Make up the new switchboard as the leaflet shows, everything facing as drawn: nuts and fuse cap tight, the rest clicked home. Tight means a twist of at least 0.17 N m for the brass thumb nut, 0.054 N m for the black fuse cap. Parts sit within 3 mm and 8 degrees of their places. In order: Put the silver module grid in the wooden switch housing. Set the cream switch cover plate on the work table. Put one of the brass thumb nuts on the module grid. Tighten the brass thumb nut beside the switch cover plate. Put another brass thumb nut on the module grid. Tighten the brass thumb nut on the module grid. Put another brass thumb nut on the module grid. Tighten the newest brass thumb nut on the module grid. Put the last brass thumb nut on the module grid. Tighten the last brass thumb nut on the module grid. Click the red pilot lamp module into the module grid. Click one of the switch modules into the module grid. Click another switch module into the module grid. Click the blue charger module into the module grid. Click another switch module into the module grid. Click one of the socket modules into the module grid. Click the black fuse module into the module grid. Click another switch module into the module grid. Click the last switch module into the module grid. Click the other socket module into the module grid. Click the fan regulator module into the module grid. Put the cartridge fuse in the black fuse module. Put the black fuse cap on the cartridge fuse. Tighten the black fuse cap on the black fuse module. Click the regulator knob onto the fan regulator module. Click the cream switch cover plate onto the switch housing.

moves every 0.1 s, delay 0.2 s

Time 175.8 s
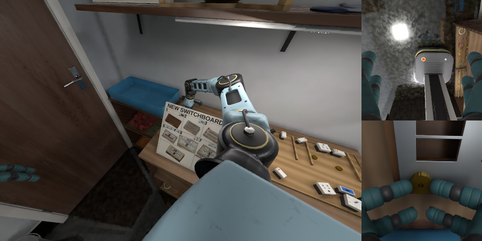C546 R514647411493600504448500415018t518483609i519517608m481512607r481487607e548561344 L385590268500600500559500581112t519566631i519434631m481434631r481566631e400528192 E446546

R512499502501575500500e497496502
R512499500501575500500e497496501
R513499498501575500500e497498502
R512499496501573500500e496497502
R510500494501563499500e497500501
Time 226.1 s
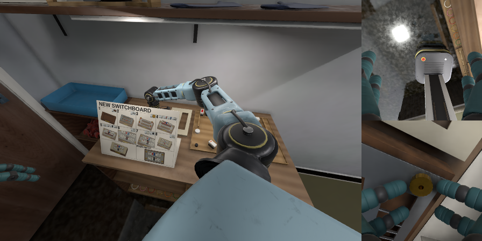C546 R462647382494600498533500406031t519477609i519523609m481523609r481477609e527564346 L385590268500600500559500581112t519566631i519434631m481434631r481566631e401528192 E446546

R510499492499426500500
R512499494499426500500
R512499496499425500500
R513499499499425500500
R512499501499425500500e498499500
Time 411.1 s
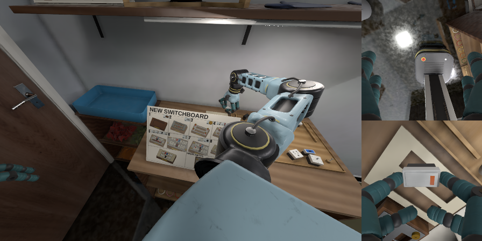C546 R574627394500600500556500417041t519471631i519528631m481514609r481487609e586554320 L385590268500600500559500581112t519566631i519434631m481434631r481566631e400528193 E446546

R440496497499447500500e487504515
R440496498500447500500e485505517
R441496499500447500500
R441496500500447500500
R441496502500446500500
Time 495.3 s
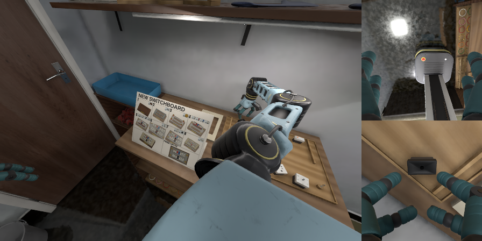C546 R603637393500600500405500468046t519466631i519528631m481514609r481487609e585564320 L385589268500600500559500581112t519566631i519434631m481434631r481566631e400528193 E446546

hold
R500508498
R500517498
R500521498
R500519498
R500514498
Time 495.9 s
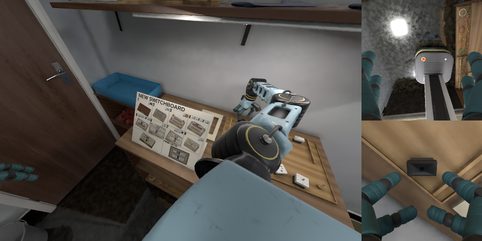C546 R603639393500600500405500467051t519466631i519534631m481514609r481487609e585565321 L385589268500600500559500581112t519566631i519434631m481434631r481566631e400528193 E446546

R500510498500500500500
R500506498
hold
hold
R500499499
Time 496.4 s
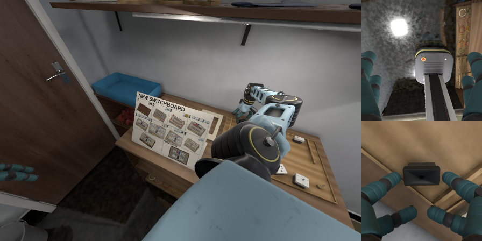C546 R602646393500600500405500467051t519466631i519534631m481514609r481487609e583567322 L385589268500600500559500581112t519566631i519434631m481434631r481566631e400528193 E446546

hold
hold
Rt500506500i500495500
hold
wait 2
Rt500501501i500497500
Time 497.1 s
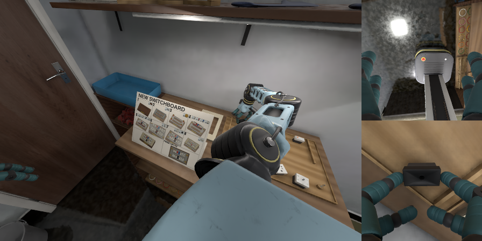C546 R602646393500600500405500468043t519471631i519530631m481514609r481487609e583567323 L385589268500600500559500581112t519566631i519434631m481434631r481566631e400528193 E446546

Rt500502501i500495499
Ri500494499
Rt500503500i500493499
Rt500504499i500492499
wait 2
R500491498
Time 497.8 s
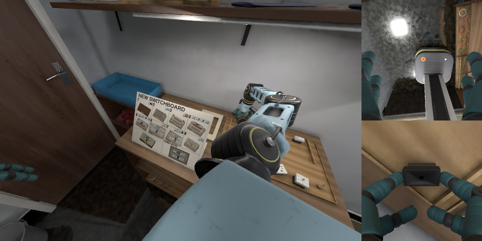C546 R602646393500600500405500468041t519471632i519529631m481514609r481487609e583567323 L385589268500600500559500581112t519566631i519434631m481434631r481566631e400528193 E446546

R499482498
R492474499
R485472500
R479478500
R479486500
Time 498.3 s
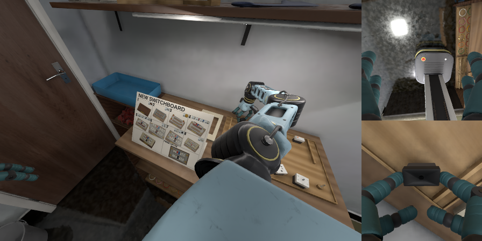C546 R602642393500600500405500468041t519471631i519528631m481514609r481487609e584565321 L385589268500600500559500581112t519566631i519434631m481434631r481566631e400528192 E446546

R484493500
Re499502500
hold
hold
hold
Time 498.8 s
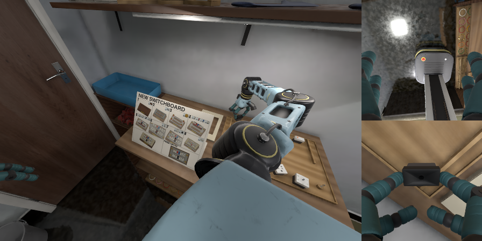C546 R595637393500600500405500467041t519471631i519528631m481514609r481487609e586563319 L385589268500600500559500581112t519566631i519434631m481434631r481566631e400528193 E446546

hold
hold
R498488499
R493477499500498500500
R477470500500495500500
R458470501500491500500
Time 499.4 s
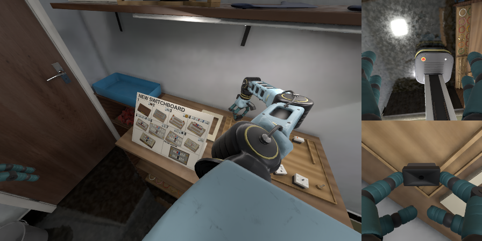C546 R595637394500600500405500467041t519471631i519528631m481514609r481487609e586564319 L385590268500600500559500581112t519566631i519434631m481434631r481566631e400529193 E446546

R437477503500487500500e497496505
R422485504500484500500e491498513
R413492505500482500500e486499517
R410495504500482500500
R409496504500482500500
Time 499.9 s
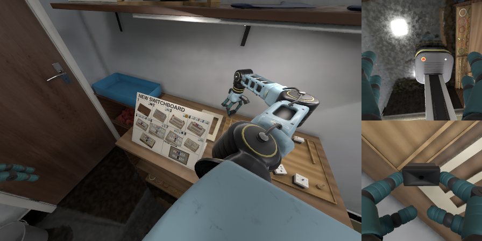C546 R578627395500600500410500456041t519471631i519528631m481514609r481487609e587562319 L385589268500600500559500581112t519566631i519434631m481434631r481566631e400529193 E446546

R409495504500481501500
R409496503500481501500
R409496503500481501500
R409496503500481501500
R409496504500481501500
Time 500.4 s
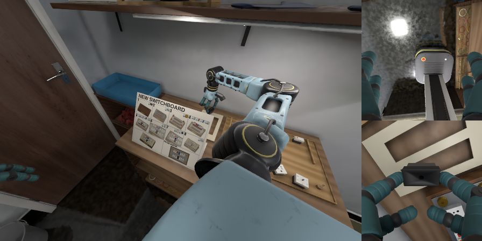C546 R543625397501600500424501435041t519471631i519528631m481514609r481487609e577559330 L385590268500600500559500581112t519566631i519434631m481434631r481566631e400529193 E446546

R409496503500481501500
R411496503500482501500
R418499502501483501500e434492520
R430504501501486501500
R452512501501490500500
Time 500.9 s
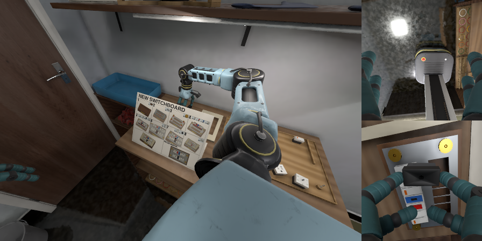C546 R507624399501600500443500418041t519471631i519528631m481514609r481487609e556555342 L385590268500600500559500581112t519566631i519434631m481434631r481566631e400529192 E446546

R474518500
R490516500
hold
R500503499501500501500
hold
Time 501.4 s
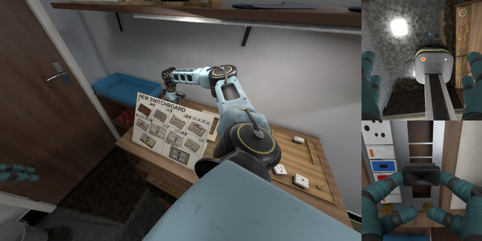C546 R488630400501600500454501411041t519471631i519528631m481514609r481487609e539555346 L386590268500600500559500581112t519566631i519434631m481434631r481566631e401529192 E446546

hold
hold
R501505499
R501510499501500500500
R501513499
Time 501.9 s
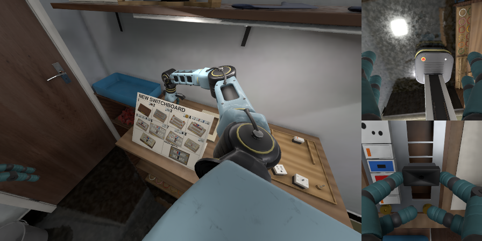C546 R488631400500600501454501411041t519471631i519528631m481514609r481487609e540555346 L385590268500600500559500581112t519566631i519434631m481434631r481566631e401529192 E446546

R501512499
R501508499
hold
hold
hold
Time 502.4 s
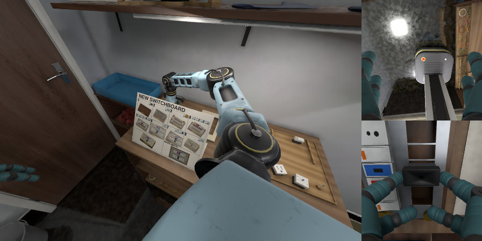C546 R488635401500600501454501411041t519471631i519528631m481514609r481487609e539556346 L385590268500600500559500581112t519566631i519434631m481434631r481566631e400529192 E446546

hold
R500502499
R500506499
R500509498
R500509498
R500509498500500499500
R500508499
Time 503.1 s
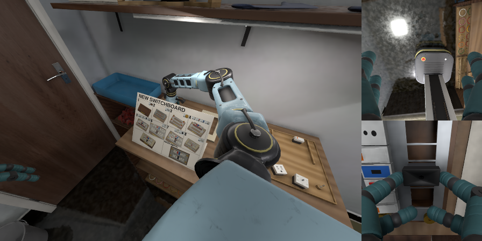C546 R488637401500600501454501411041t519471631i519528631m481514609r481487609e538557346 L385590268500600500559500581112t519566631i519434631m481434631r481566631e400529192 E446546

R500506499
hold
hold
hold
Rt500494500i500506500
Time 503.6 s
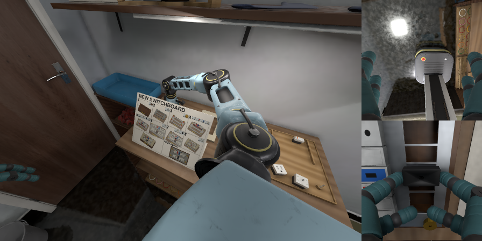C546 R488640401501600501454502411041t519471631i519528631m481514609r481487609e536559346 L385590268500600500559500581112t519566631i519434631m481434631r481566631e401529192 E446546

Rt500491500i500509500
Rt500487499i500512499
Rt500495500i500507500
Rt500502500i500499500
Rt500507500
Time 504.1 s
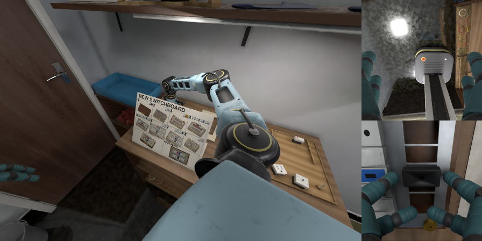C546 R488641401501600501454502411058t519463631i519537631m481514609r481487609e536559346 L385590268500600500559500581112t519566631i519434631m481434631r481566631e401529192 E446546

Rt500509500i500495500
Rt500504500
Rt500499500
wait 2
R501494498
R501489498
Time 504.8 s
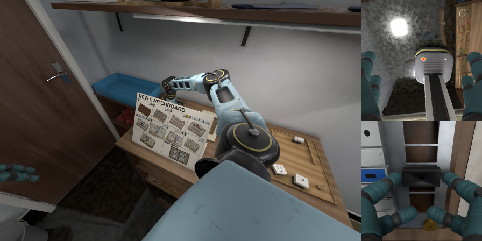C546 R488641401501600501454502411049t519468631i519533631m481514609r481487609e536559346 L385590268500600500559500581112t519566631i519434631m481434631r481566631e400529192 E446546

R501486498500499501500
R500486498499499501500
R500489499
hold
R500497499
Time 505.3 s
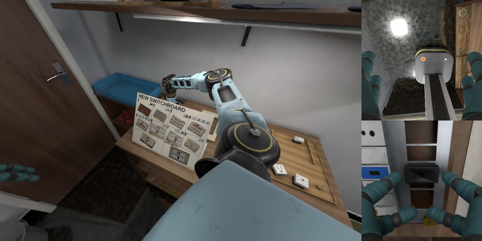C546 R488637401501600501455501411050t519467631i519533631m481514609r481487609e538557346 L385590268500600500559500581112t519566631i519434631m481434631r481566631e400529192 E446546

hold
hold
Rt500516500i500490501
Ri500491501
Rt500515500i500491501
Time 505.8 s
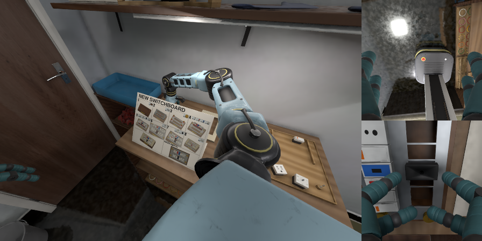C546 R488636401500600500455500411049t519467631i519533631m481514609r481487609e538557346 L385590268500600500559500581112t519566631i519434631m481434631r481566631e400529192 E446546

Ri500490500
Ri500490499
hold
hold
hold
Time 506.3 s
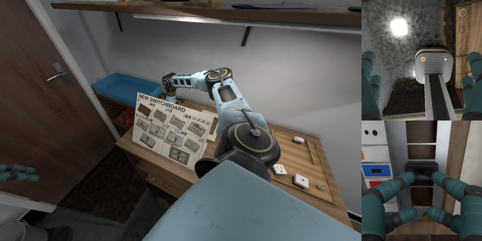C546 R488636401500600500455500411017t519484631i519518631m481514609r481487609e538557346 L385590268500600500559500581112t519566631i519434631m481434631r481566631e400529192 E446546

hold
R501502498
R501506498
R501508499
R500507499
R500508499
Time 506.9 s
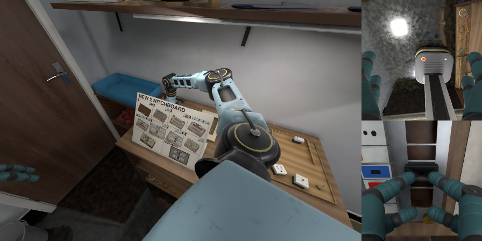C546 R488637401500600500455500411015t519484631i519516631m481514609r481487609e538557346 L385590268500600500559500581112t519566631i519434631m481434631r481566631e400529192 E446546

R500509499i500500501
R500510499t500501499
R501510499
R501509500498500501500i500500502
R501507500496500503500t500501501
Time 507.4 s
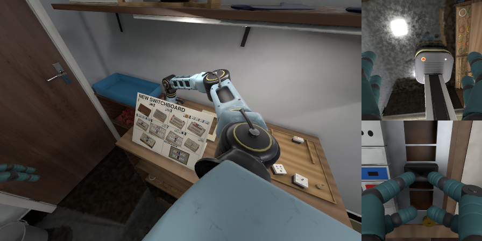C546 R488639401501600500455501411014t519485631i519515631m481514609r481487609e536558347 L385590268500600500559500581112t519566631i519434631m481434631r481566631e400529193 E446546

hold
hold
R500506499503499499500i500501499
R500507498507499497500i500501498
R500506498508500497500t500500501i500503498
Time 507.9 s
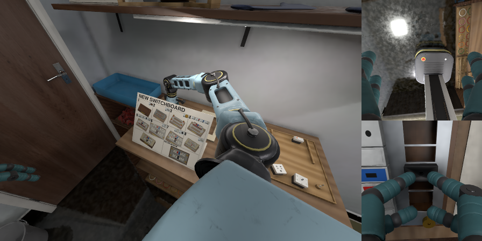C546 R488639402499600497455497411014t519485631i519515632m481514609r481487609e535559347 L385590268500600500559500581112t519566631i519434631m481434631r481566631e400529193 E446546

R500506498505500498500
Rt499499501i500502500
Rt499498501i500501502
hold
hold
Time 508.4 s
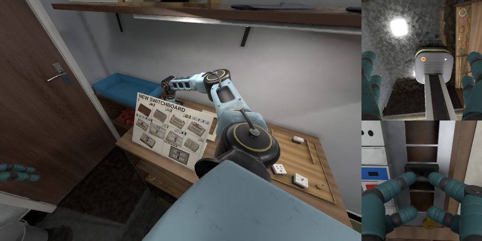C546 R488639401503600504455505411014t519485631i519516629m481514609r481487609e536558347 L385590268500600500559500581112t519566631i519434631m481434631r481566631e400529193 E446546

Rt500500499i500499502
Ri500498502
R501501501i500498502
R501493501t500501500i500498502
R502486502i500501502
R501481501t500500501i500503502
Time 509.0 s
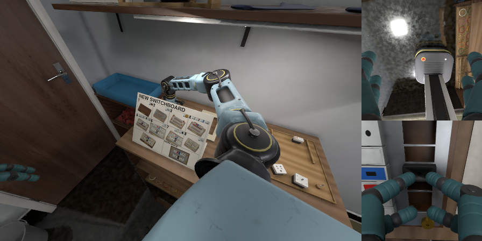C546 R488639401503600503455504411012t518485630i519513631m481514609r481487609e537558347 L385590268500600500559500581112t519566631i519434631m481434631r481566631e400529194 E446546

R501480499i500503500
R501486497
hold
Ri500500499
hold
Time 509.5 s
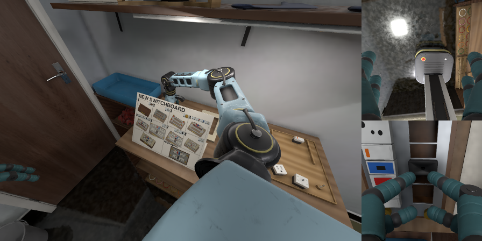C546 R488633401502600504456505411014t518485631i519515632m481514609r481487609e539556346 L385590268500600500559500581112t519566631i519434631m481434631r481566631e400529192 E446546

hold
B499500500
B493499500
B482496500
B468493500
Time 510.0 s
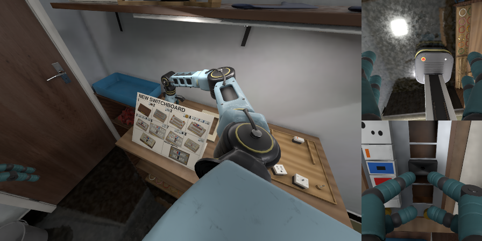C546 R488634401502600504456504411014t518485631i519515631m481514609r481487609e539556346 L385590268500600500559500581112t519566631i519434631m481434631r481566631e401529192 E446546

B456491500
B446490500
B440488500
B436487500
B436487500
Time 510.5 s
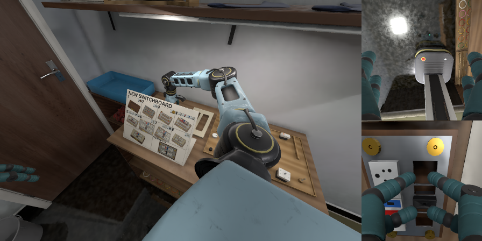C546 R489633400502600504455504411014t518485631i519515631m481514609r481487609e538556347 L386589267500600500559500581112t519566631i519434631m481434631r481566631e398528193 E446546

B439488500
B445489500
B454491500
B465493501
B478495501
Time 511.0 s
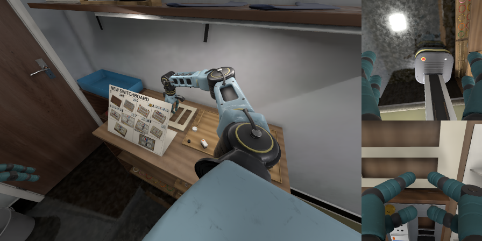C546 R488633401502600504456504411014t518485631i519515631m481514609r481487609e538556347 L385589268500600500559500581112t519566631i519434631m481434631r481566631e399529193 E446546

hold
R498500500
hold
hold
hold
